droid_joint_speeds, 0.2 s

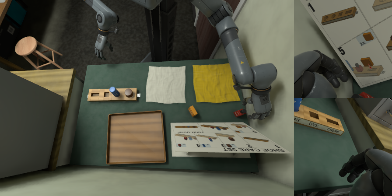R joints 19 55 -77 134 -9 -79 91, 371 -88 75, 1 2 -100, 100 -1 1, 64, tips 16 6 124, 27 87 125, 6 87 124, -16 87 121. L joints -30 41 44 88 33 -59 20, 198 798 115, -8 4 -100, -51 -86 0, 48, tips 17 -14 123, 26 -79 125, 6 -79 125, -15 -79 121. Torso joints 734. Base. Camera 593 567 827, -18 -29 -94, -63 77 -12

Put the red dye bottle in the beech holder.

[0.00, 0.00, 0.00, 0.00, 0.00, 0.00, 0.00, 0.33, 0.000, 0.000, 0.000, 0.000, 0.000, 0.000, 0.000, 0.000, 0.000, 0.000, 0.000, 0.000, 0.02, -0.02, -0.03, -0.06, -0.01, 0.06, -0.02, 0.50, 0.000, 0.000, 0.000, 0.000, 0.000, 0.000, 0.000, 0.000, 0.000, 0.000, 0.000, 0.000, 0.000, 0.000, 0.000, 0.00]
